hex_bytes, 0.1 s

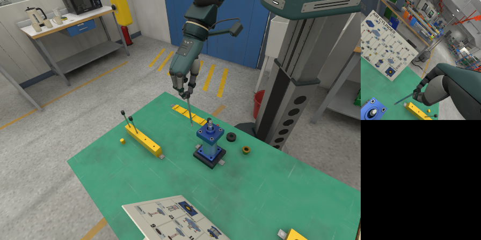R -13 294 385, 0 100 0, -70 0 -71, 2, tips 15 35 124, 16 60 126, 6 45 63. Base. Camera 645, -8 72 69, 99 11 0

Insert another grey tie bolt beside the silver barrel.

8E17A38577F07EB7B6FF9800800800800800800800800800800800800
